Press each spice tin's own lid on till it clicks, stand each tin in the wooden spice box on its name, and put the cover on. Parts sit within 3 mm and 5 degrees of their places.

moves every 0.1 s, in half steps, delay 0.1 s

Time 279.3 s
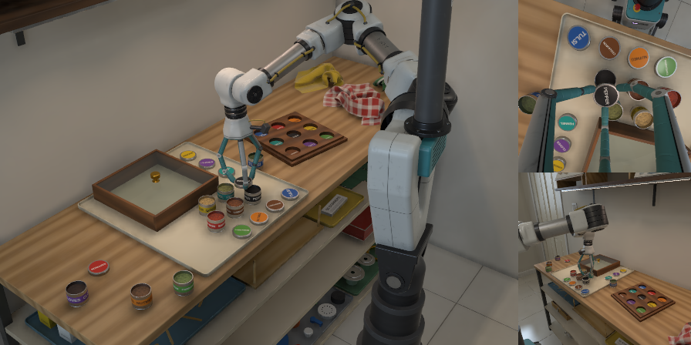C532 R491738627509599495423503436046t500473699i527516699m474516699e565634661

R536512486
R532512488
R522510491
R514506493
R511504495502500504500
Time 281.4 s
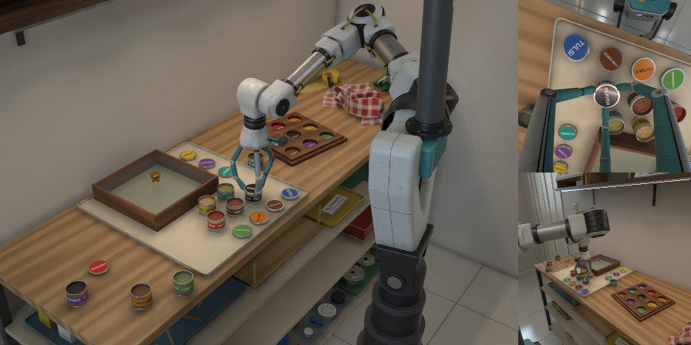C532 R498744625498600499423498436044t500475697i528516698m476516698e575638664

hold
hold
R503502496t500542483i444470472m553468472
R504484498t500535488i453475480m544473480
R507468510t500530491i459478484m538477484
R514454527t500526493i464480486m535479486
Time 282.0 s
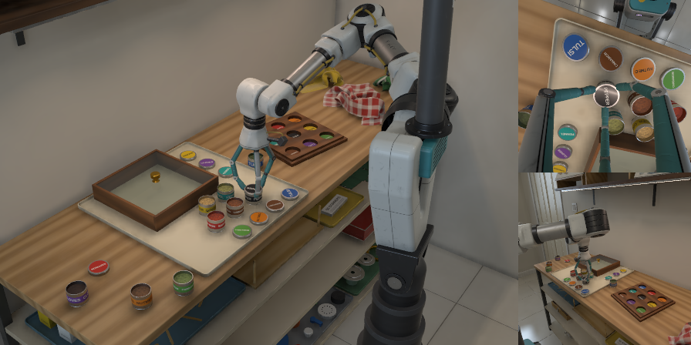C532 R498743625499600498423498436045t500475697i528515699m475515699e576637664

R525454557t500523494i467481488m532481488
R534464584t500522494i469482489m530482489e575498511
R540480605t500521495i471484491m528483490e581506510
R545488614i472485491m527484490e578510507
R545496619t500520495i473485492m527485491e577516506
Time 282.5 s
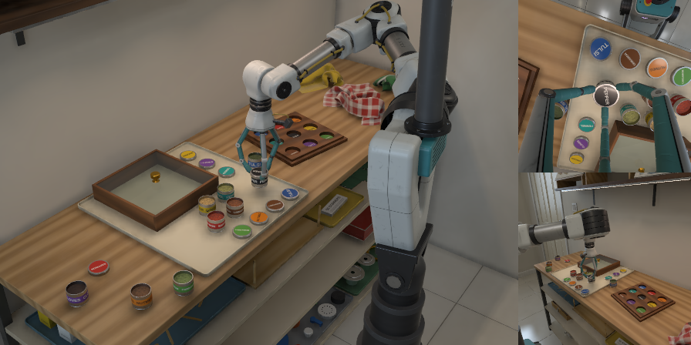C532 R504736641499600498423498436046t500473698i528515699m475515699e591637667

R545496619i474485492m526485491
R545496619t500519495
R545496619m525485492
R545498619i474486492m524485492e550530501
R545498619e543524501
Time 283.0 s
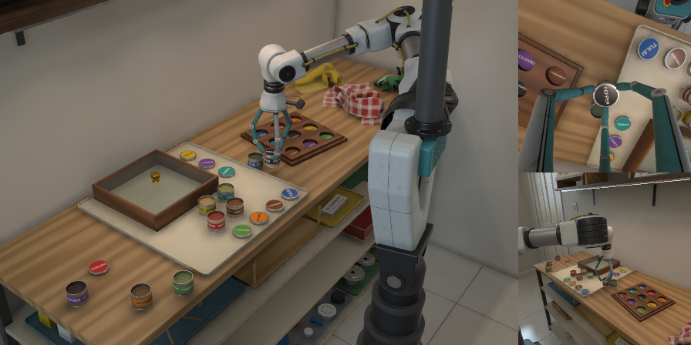C532 R513736666499600498423498436046t500473698i529515699m475516699e603641667

R545498619
R544496617
R546496616
R546496616
R543496615e496502500
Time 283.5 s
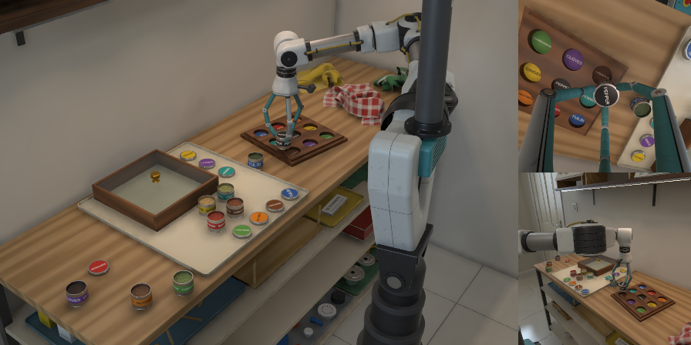C532 R523736695499600498423498436046t500473698i528515699m475515699e610645667

R541496607503500501500e487498502
R533502587
R525508562
R513506534
Ri475485492
